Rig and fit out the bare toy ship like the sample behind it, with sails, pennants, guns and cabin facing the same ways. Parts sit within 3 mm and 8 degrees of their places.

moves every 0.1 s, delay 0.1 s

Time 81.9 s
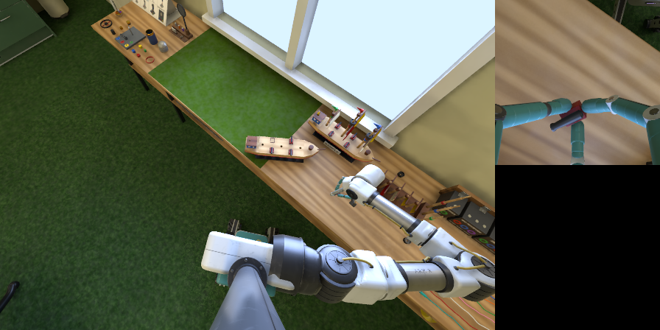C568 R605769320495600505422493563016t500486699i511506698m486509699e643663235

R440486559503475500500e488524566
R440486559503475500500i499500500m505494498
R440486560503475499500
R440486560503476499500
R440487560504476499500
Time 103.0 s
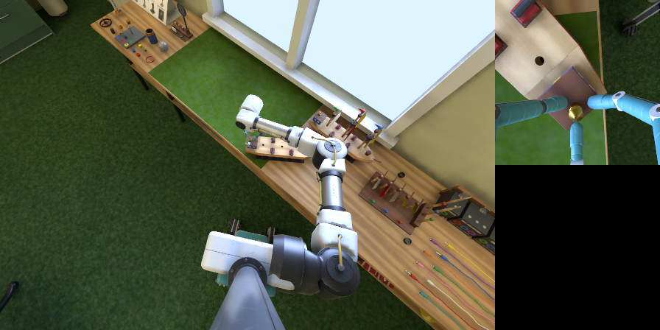C569 R502766389499600499402499480028t500480699i518510699m482510699e569678327

R509465494500502499500
R522462486500505499500e533480495
R540461477500509500500e552479488
R556465468500512500500
R565470463500513500500
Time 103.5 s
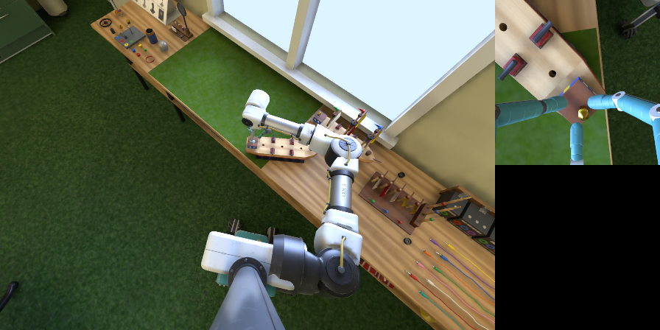C569 R510752384499600500401499486028t500480699i518510699m482510699e579672326

R569475460499514500500
R570478459499514500500
R571480459499515499500
R571482459499515499500e563487451
R571483459499515499500
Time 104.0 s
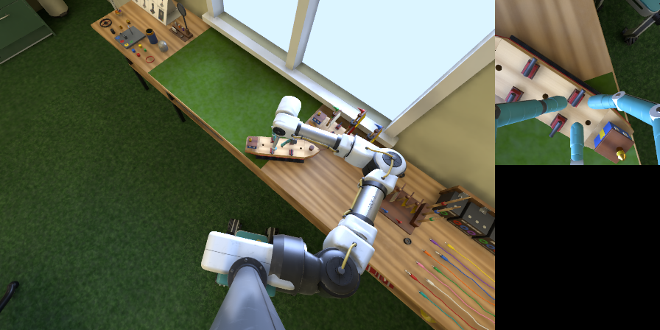C569 R538743369499600501400499505028t500480699i518510699m482510699e606667312

R571484459499515500500
R570485457499515500500
R570485456499515499500
R569485454499515499500
R568485453499515499500
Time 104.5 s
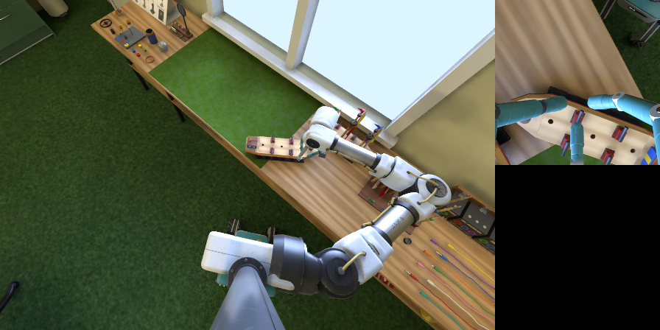C568 R566737353499600501403499526028t500480699i518510699m482510699e628663289

R566485451499515500500e534485424
R565485449499515500500
R563484447499516500500
R562484445499516499500
R560484443499516499500
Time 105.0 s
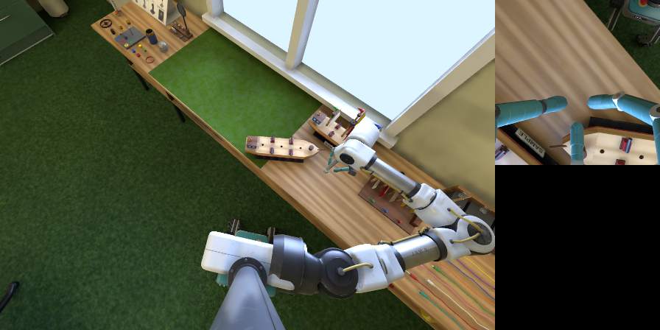C568 R590732336499600500410499544028t500480699i518510699m482510699e642658259

R558485441499515499500
R556485440500515499500
R555485438500516499500
R553484436499516499500
R551484435499516500500e482491419
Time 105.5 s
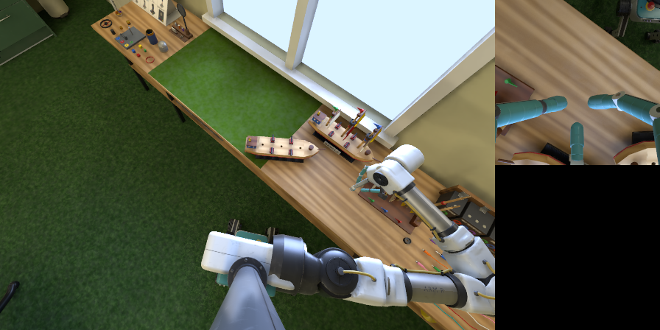C568 R616726311500600501423499564028t500480699i518510699m482510699e643653226

R549484433499515500500e476492421
R547485432500515500500e471495424
R545485430500515500500e467496428
R543485429499515499500
R541485428499515499500
